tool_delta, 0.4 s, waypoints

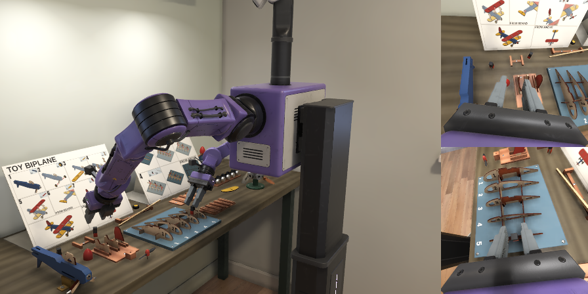R -108 561 1474, -38 73 -56, -83 0 56, 30. L -375 479 1138, -43 74 52, 76 -1 64, 34. Base. Camera 628, 0 22 97, 100 -1 0

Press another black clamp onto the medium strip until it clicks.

R515504454483501518511 L529517551528489468500 B500500500
